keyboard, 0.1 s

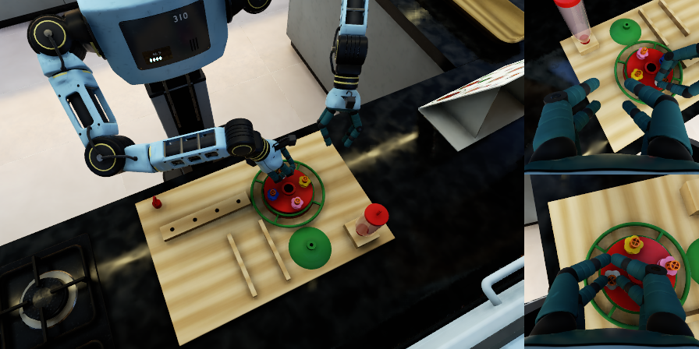R 75 798 433, 54 84 11, 20 0 -98, 0, tips 19 -8 128, 19 6 128, -19 14 130, -19 -13 130. L 205 717 474, -5 77 -63, -100 0 7, 32, tips 19 24 131, 19 -24 131, -19 -24 131, -19 24 131. Base. Camera 880, 1 89 46, 100 -1 0

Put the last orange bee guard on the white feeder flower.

R> z7 thumb 0 -6 2 index 0 7 3 middle 0 7 3 ring 0 -8 3 L> x1
